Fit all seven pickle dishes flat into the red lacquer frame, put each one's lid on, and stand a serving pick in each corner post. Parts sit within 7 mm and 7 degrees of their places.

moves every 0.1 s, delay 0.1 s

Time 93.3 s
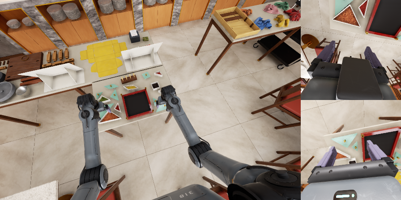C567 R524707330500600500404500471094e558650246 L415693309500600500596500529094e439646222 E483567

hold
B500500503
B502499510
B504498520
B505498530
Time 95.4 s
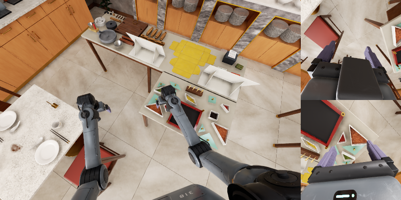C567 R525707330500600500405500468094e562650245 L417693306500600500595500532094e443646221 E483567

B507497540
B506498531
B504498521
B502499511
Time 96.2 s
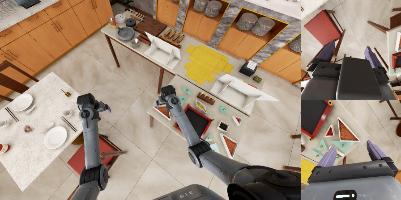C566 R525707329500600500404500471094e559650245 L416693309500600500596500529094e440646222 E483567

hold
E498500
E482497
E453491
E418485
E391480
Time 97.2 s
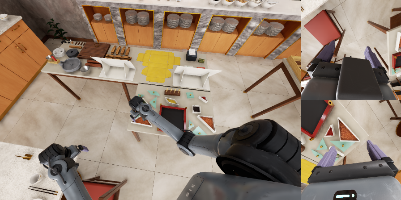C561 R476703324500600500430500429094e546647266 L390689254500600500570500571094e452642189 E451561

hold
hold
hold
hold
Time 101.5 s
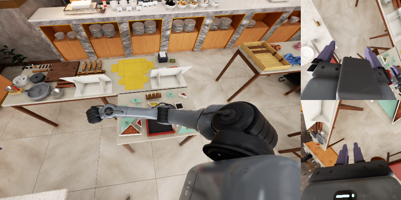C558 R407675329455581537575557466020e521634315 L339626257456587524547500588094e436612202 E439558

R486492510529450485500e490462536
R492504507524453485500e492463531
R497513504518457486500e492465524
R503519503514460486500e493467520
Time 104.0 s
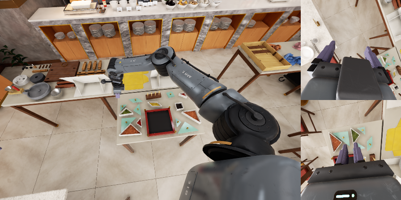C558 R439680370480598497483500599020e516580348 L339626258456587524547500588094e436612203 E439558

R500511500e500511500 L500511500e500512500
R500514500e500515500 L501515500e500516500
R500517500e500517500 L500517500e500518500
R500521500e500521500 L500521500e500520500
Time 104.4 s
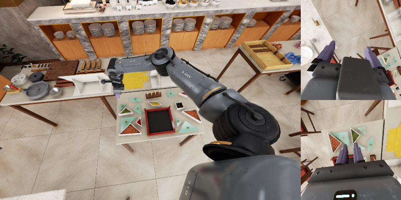C558 R440676373480598497484500599020e517575350 L340622261456587524548500588094e436607205 E439558

R500525499e499523499 L500525499e501522499
R500525500e499522499 L500525500e501522499
R500521500e500521500 L500521500e500521500
R500520500e500521500 L500520500e500521500
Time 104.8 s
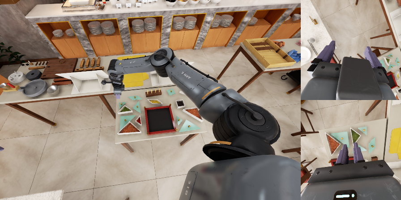C559 R437683372479598497485500599020e514581348 L335629261457587525549500587094e431612204 E439558

R500521500e500521500 L500520500e500520500
R500520500e500520500 L500520500e500519500
R500517500e500518500 L500518500e500518500
R500517500e500517500 L500517500e500518500
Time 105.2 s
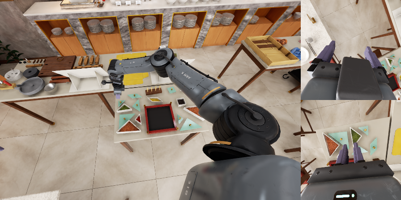C558 R437682369480598497485500599020e514581345 L335628258457587524549500587094e432612201 E439558

R500518500e500518500 L500518500e500518500
R500518500e500518500 L500519500e500519500
R500518500e500519500 L500518500e500519500
R500518500e500519500 L500518500e500519500
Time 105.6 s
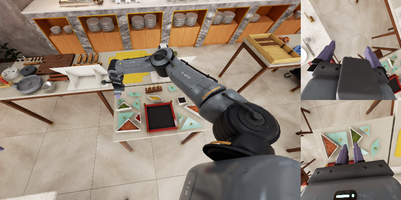C558 R434679371480598497484500599020e511578348 L333625259456587524548500588094e430609203 E439558

R500519500e500519500 L500518500e500519500
R500519500e500519500 L500519500e500519500
R500519500e500519500 L500519500e500519500
R500519500e500518500 L500519500e500519500
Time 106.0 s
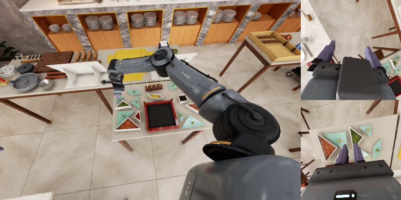C559 R437684371480598497485500599020e514583348 L336630260456587524548500588094e432614203 E439558

R500518500e500518500 L500518500e500519500
R500519500e500520500 L500519500e500519500
R500520500e500520500 L500519500e500519500
R500519500e500518500 L500519500e500519500
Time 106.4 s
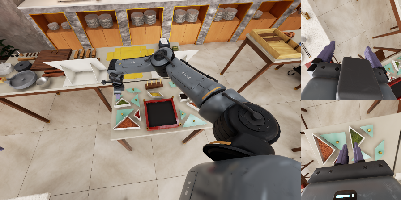C558 R440683370480598497483500599020e517582347 L340628257456587524547500588094e437614202 E439558

R499518500e500518500 L500519500e500519500
R500519500e500519500 L500519500e500519500
R501519500e500519500 L500519500e500519500
R500520500e500520500 L500520500e500519500
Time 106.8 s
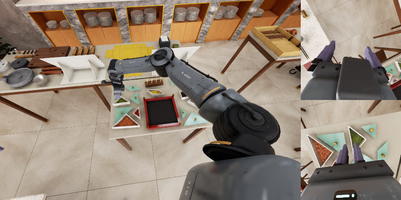C558 R438683369479598497485500599020e514582346 L336629258456587524548500588094e433613201 E439558

R500518500e500519500 L500518500e500519500
R500519500e500519500 L500519500e500519500
R500519500e500519500 L500519500e500519500
R500519500e500519500 L500519500e500519500
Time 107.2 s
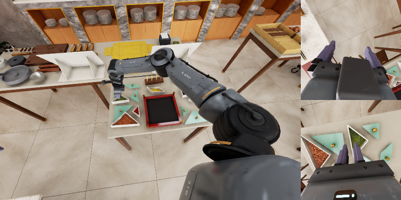C558 R437683369480598497484500599020e513582346 L336629257456587524548500588094e432613201 E439558

R500517500e501518501 L500517500e499518501
R500514500e501516501 L500514500e499517501
R500511500e501513501 L500511500e499514501
R500507500e501508501 L500507500e499509500
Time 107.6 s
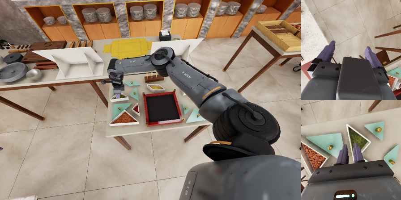C558 R439679370480598497484500599020e516578347 L338625258456587524548500588094e435610202 E439558

hold
hold
hold
hold
R501503499 L500501500
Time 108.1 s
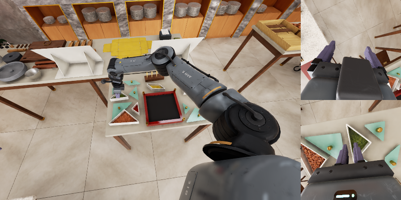C558 R438679369479598497484500599020e516580346 L338625257456587524548500588094e434611201 E439558

R502505499500499500500
R502510500
R501516500
R500518499
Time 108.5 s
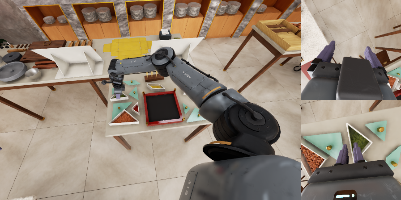C558 R439682369479598497483500599020e516581346 L338625257456587524548500588094e434611201 E439558

R499517499500500500480
R500512500
R500506501
R500503501
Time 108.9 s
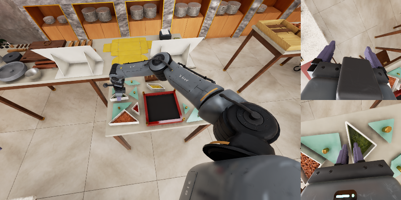C558 R439688369480598497483500599020e514585344 L338625257456587524548500588094e434611201 E439558

hold
hold
hold
hold
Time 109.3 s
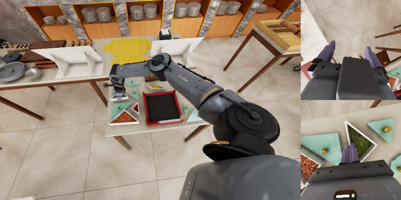C558 R439689369480598497483500599003e513585344 L338625257456587524548500588094e434611201 E439558

hold
R500495499
R501487499
R506470500500502500500
R515458501500504500500
R533460501500508500500
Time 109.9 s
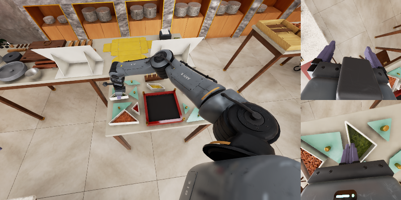C558 R441680368480598497485500599003e521578349 L338625257456587524548500588094e434611201 E439558

R551471500499513500500
R561485498499515500500
R564495498500515500500
R564499498500516500500
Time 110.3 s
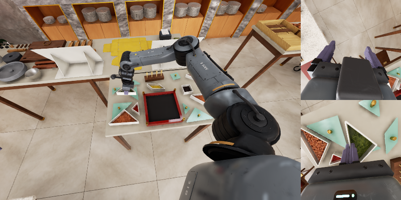C558 R460670368479598500502500600003e542574356 L338625257456587524548500588094e434611201 E439558

R564500499499516500500
R564500499499516500500
R564500499500516500500
R564500499500515499500
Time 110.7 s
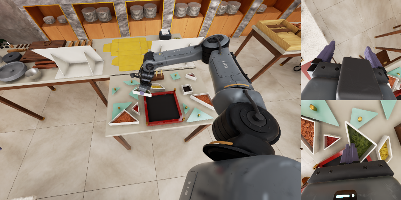C558 R488669368479598505526501597003e570573356 L338625257456587524548500588094e434611201 E439558

R565501498500515499500
R564500498500516500500
R562501499500515500500e552497472
R551504499500513500500e541499475 Le499502500
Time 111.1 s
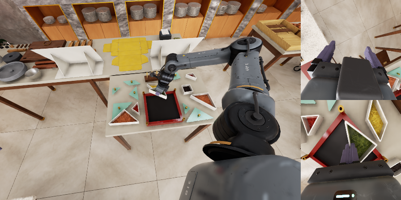C558 R517669367482598510548500588003e596571348 L338625257456587524548500588094e434611201 E439558

R538508499500510500500e528499480
R520515500500505500500
R507521501
R501517501
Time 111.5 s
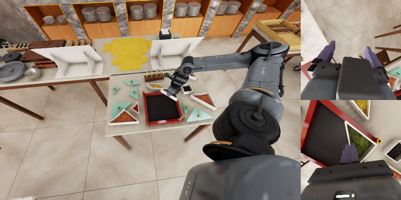C559 R531669367483598512561501579003e605566340 L334621259456587525549500587094e430607202 E439558

R500510500
R500504500
R500501500
hold
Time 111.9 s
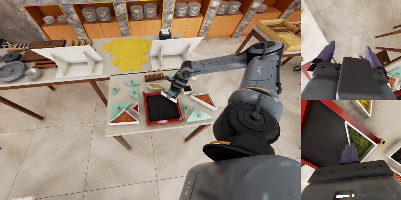C559 R532674367483598512561500579003e603566341 L334621259456587524549500587094e430607202 E439558

hold
R500500500
R500502500
R500503500
R500504500
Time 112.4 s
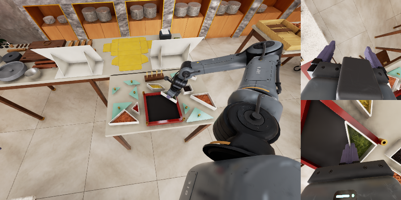C559 R531675367483598512561500579003e603566341 L334621259456587524549500587094e430607202 E439558

R500504500
R500504500
R500504500
R500504500
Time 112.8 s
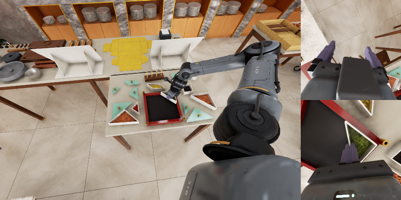C559 R531677367483598513561500579003e602566342 L334621259456587524549500587094e430607202 E439558

R500504500
R500504500
R500503501
R500502501
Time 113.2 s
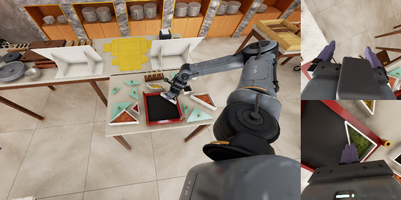C559 R531679367483598513561500579003e601567343 L334621259456587524549500587094e430607202 E439558

hold
R500499500
hold
hold
hold
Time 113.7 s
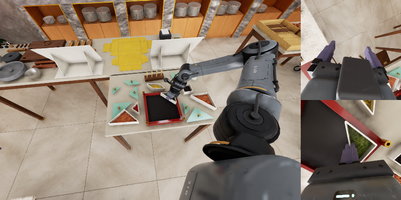C559 R531679367483598513561500579003e601567343 L334621259456587524549500587094e430607202 E439558

hold
hold
R501500500500500500512
hold
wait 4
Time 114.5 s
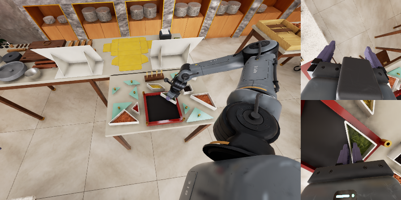C559 R532679367483598513561500579015e601566343 L334621259456587524549500587094e430607202 E439558

hold
R500496501
R500489501500501500505
R505480504499504499500
R513471509498508498500
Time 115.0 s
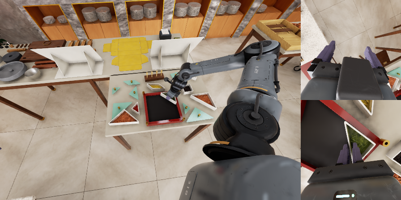C559 R532677367483598513562500579015e602566342 L334621259456587524549500587094e430607202 E439558

R526474520497516497500
R540486530495526495500
R548496536493532494500e503500499
R551499538492533495500e499503501
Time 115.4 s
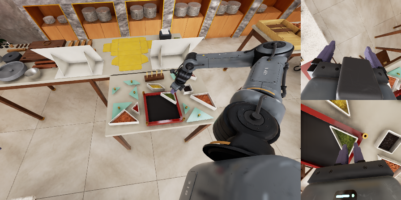C559 R543667375491599511579501561020e607564338 L334621259457587524549500587094e430607202 E439558

R545503533492529496500
R535507526494523497500
R522514516496515498500
R510522507499507499500
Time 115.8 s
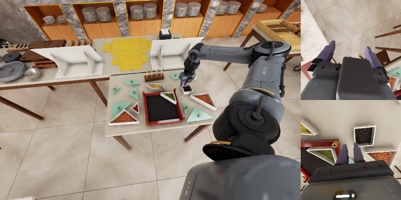C559 R562668390499600501598500521020e605565340 L334621259456587525549500587094e430607202 E439558

R503522502
R500515500
R499507500
hold
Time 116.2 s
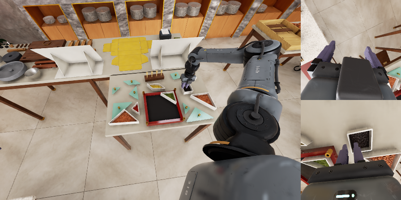C559 R565676392500600500599500515020e602566342 L334621259456587524549500587094e430607202 E439558

hold
R500501499
R499503500
R498506500
R499512500
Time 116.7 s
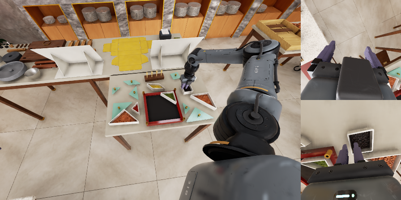C559 R565678391500600500599500515020e601566343 L334621259456587524549500587094e430607202 E439558

R500517500500500500480
R500514500
R500509500
hold
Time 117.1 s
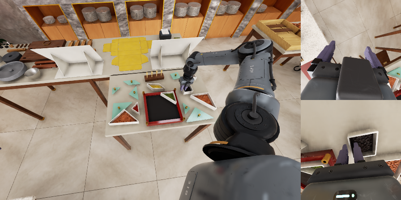C559 R564684391500600500599500515020e598567345 L334621259456587524549500587094e430607202 E439558

hold
hold
hold
hold
R500493500
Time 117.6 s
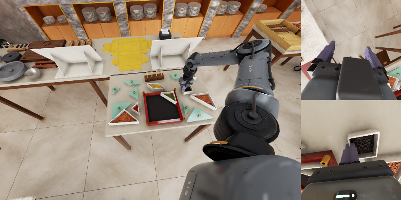C559 R564685391500600500599500515003e597567345 L334621259456587524549500587094e430607202 E439558

R500485499
R497470498500501500500
R492457494500505500500e518497488
R479457483499513500500e515500490
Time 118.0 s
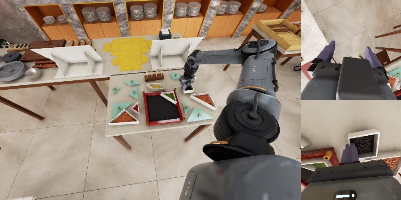C559 R564678391500600500599500515003e601566343 L334621259456587524549500587094e430607202 E439558

R466465471499521500500
R457480462500526499500
R452493458500529500500
R450499457500530500500
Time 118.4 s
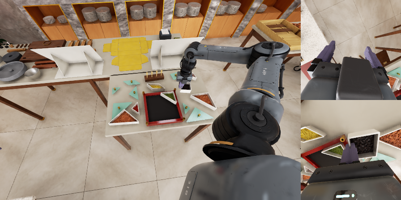C559 R551663380500600500599500486003e605566340 L334621259457587524549500587094e430607202 E439558

R452500459499529500500
R460502465499525500500
R470505473500519500500
R483511485500511500500
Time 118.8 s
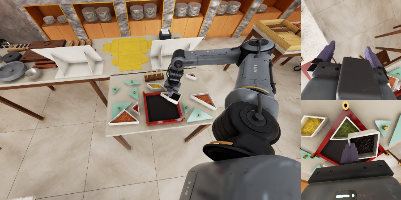C559 R530663362500600500585500447003e596566346 L334621259456587524549500587094e430607202 E439558

R494515495
R500512499499501500500
R501506500
R500502500
